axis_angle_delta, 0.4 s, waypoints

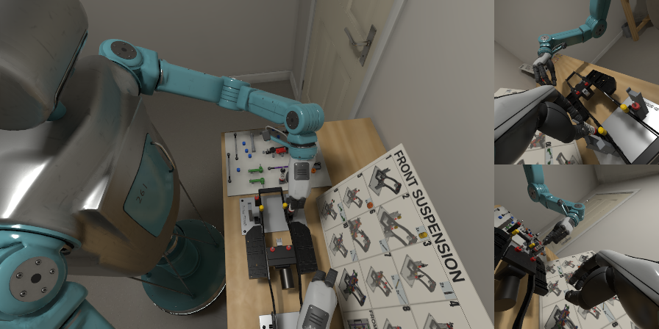R 529 -206 146, 35 44 -82, 29 78 55, 12, tips 15 33 124, 21 60 125, 4 60 125. L 484 -4 124, 0 -5 -100, -3 100 -5, 3, tips 16 -33 125, 16 -59 126, 7 -44 65. Base. Camera 405 -289 732, -6 55 -83, 100 3 -6

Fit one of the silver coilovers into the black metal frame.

right position: 0.0 0.0 0.0; gripper: 1.2; thumb: 0.0 0.0 -0.1; index: 0.0 0.0 0.0; middle: 0.0 0.0 0.0
left position: 0.0 0.0 -0.5; gripper: 0.0; thumb: 0.1 -0.7 -0.2; index: 0.1 0.7 -0.2; middle: 0.0 0.0 0.0
base: 0.0 0.0 0.0
